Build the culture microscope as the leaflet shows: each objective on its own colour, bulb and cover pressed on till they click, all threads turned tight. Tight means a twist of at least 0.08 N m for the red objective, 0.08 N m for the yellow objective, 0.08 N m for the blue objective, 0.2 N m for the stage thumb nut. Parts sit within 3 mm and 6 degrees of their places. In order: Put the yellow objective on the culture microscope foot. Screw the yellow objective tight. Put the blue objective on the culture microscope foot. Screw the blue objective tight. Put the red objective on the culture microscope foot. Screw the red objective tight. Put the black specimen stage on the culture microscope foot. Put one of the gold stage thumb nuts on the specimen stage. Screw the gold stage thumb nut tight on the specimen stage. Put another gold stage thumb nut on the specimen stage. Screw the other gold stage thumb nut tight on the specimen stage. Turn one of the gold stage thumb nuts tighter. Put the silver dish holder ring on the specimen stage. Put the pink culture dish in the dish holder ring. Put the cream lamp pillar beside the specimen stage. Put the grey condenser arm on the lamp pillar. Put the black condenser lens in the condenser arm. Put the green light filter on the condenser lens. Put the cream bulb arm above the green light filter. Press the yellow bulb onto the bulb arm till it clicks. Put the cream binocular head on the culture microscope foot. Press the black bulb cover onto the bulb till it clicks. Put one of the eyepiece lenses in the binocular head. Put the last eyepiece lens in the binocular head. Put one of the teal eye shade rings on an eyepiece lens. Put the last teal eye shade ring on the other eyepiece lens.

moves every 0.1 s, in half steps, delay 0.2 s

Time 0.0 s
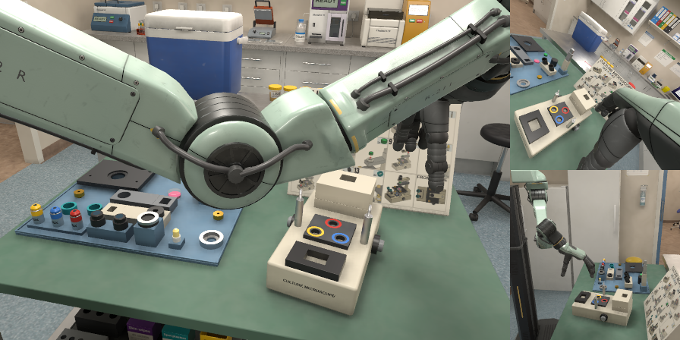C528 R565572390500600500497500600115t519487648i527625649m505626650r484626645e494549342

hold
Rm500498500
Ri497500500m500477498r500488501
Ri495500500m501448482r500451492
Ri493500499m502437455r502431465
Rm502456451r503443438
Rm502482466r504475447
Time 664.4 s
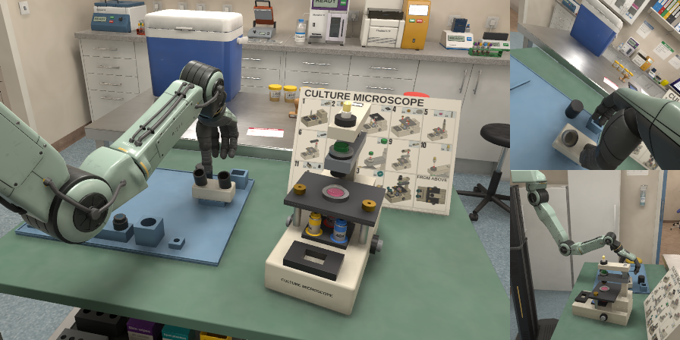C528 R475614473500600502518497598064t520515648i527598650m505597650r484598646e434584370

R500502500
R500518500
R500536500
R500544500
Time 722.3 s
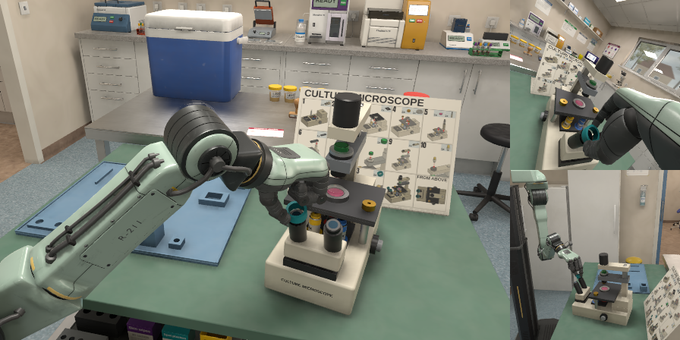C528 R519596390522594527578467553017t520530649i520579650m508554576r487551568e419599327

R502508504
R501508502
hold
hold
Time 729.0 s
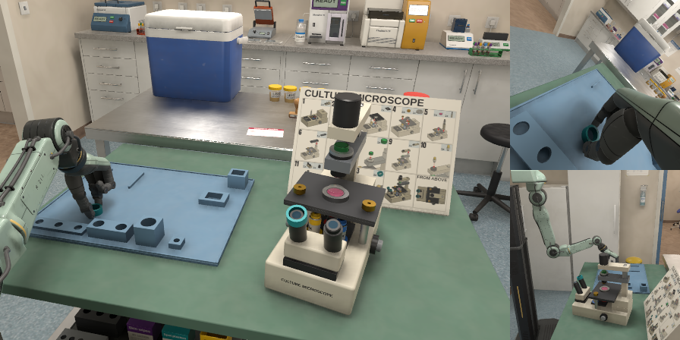C528 R403640455511599500501500600018t519529649i520580651m507553590r487548580e407598341

Rt501512498
Ri501490498m500500496r500500496
R500496500m500500496r500500497
R502482499m500500496r500500497
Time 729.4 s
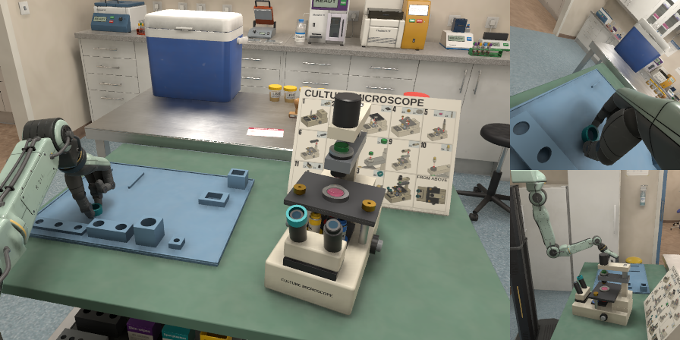C528 R403640455511599500501500600017t520530649i520579650m508553586r487548576e407598341

R509464495501502502500m500500496r500501497
R534452480503508501500
R560450464505514502500m500500496r500501497
R578450454506518503500
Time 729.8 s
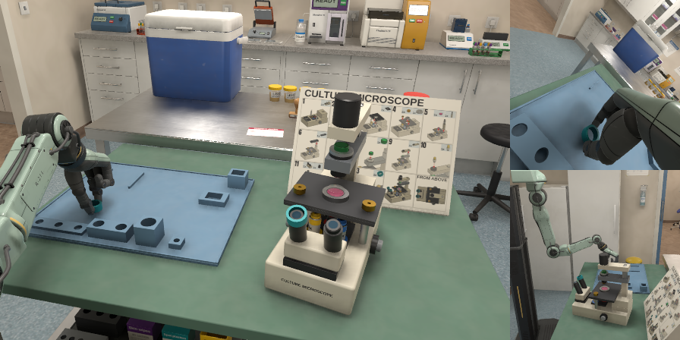C528 R404636455510599501502499600017t520530649i520579650m508553581r487549572e407598341

R586452448506520503500t500510498m500500497r500501497
R589456446505522502500
R590458448505522502500
R590458448505522502500m500501499r500501499
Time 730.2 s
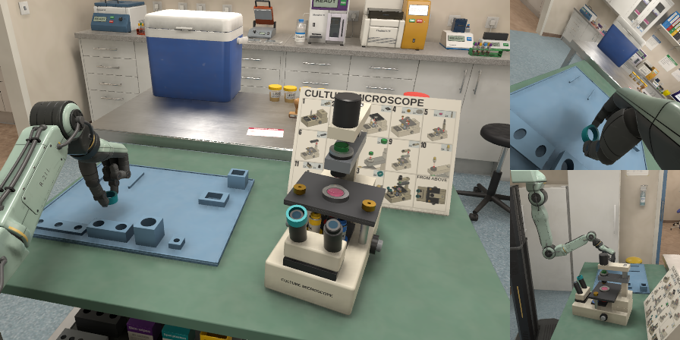C528 R420625446508600505514494599017t520530649i520579650m508553577r487550569e409599332

R591458445505522502500
R592458447507522501500
R589462446506522499500
R589462446506524499500
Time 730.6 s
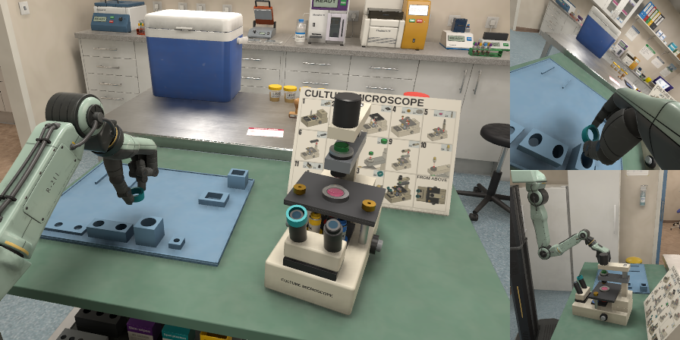C528 R439615434507599509531490595017t519530649i520579650m508554576r487551567e409599326

R592462447507524501500
R594464446507522501500
R594466446506522499500
R592466447506524499500
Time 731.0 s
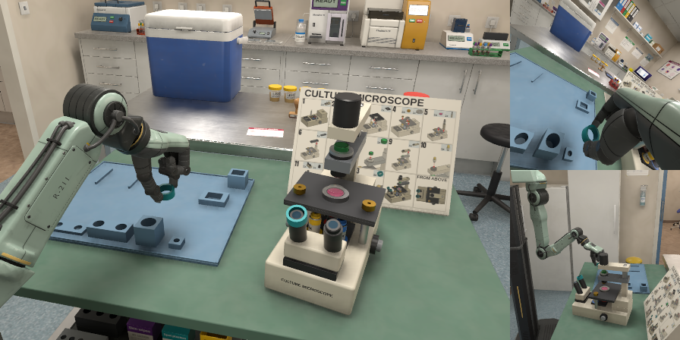C528 R459606423508599513546485587018t519530649i520579650m508554576r487551567e408599323

R592468447506524499500
R593470444506524499500
R594470443506524499500
R595472445506524499500
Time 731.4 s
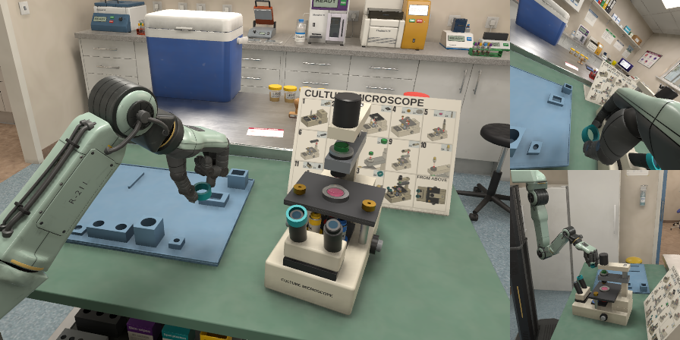C528 R479599411510598518560480577018t519530649i520579650m508554576r487551567e410599325

R595474445506524499500
R594476446506524499500
R593478444508524498500
R595482445508524498500
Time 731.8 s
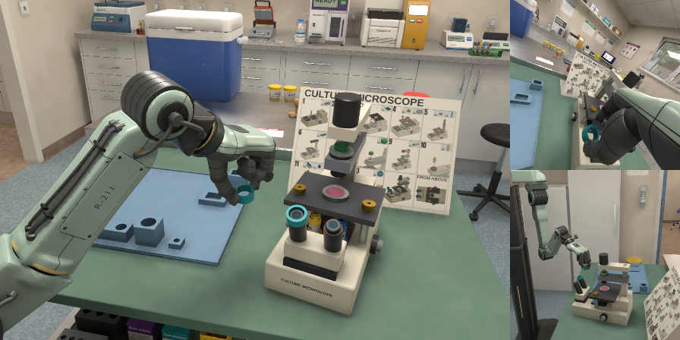C528 R500593399513597521573476564018t519530649i520579650m508554576r487551567e417599328

R595486445508524498500
R591500454507522496500
R582514466505520497500
R555524484504514498500
